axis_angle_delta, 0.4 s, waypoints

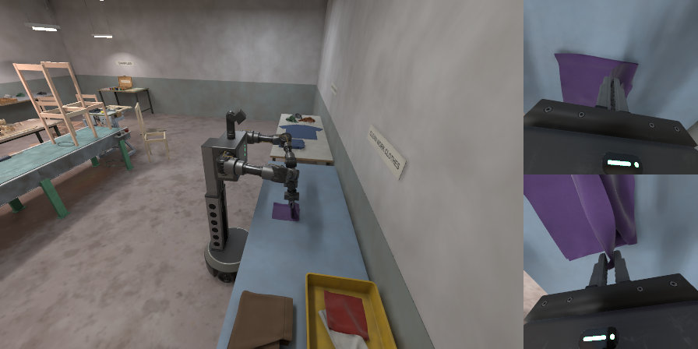R 543 -135 121, 5 -1 -100, 100 0 5, 13. L 529 29 129, 6 0 -100, 100 0 6, 4. Base. Camera 506 -1493 1180, -13 85 -50, 99 16 2

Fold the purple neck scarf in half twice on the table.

right position: -1.2 -0.1 -0.7; rotation: 0.00 -1.00 0.01 2.0; gripper: 1.1
left position: -1.3 0.0 -0.8; rotation: 0.01 -1.00 -0.01 2.2; gripper: 0.1
